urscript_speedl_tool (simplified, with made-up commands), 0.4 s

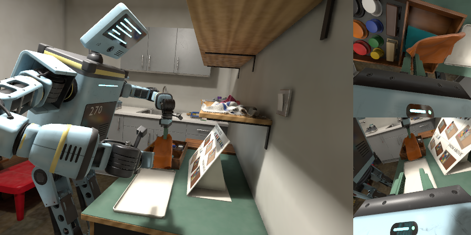R -98 251 653, 9 30 95, 100 -1 -9, 38. L -44 312 1189, 0 100 1, -18 0 -98, 9. Base. Camera 1259, 1 15 99, 100 -9 0

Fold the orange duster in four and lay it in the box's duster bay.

right: speedl(in_tool([0.000, 0.000, 0.000, 0.00, 0.00, 0.00]), a=5)
right: rq_move(167)
left: speedl(in_tool([-0.002, -0.062, -0.001, 0.00, 0.00, 0.00]), a=5)
left: rq_move(243)
set_base([0.000, 0.000, 0.000])
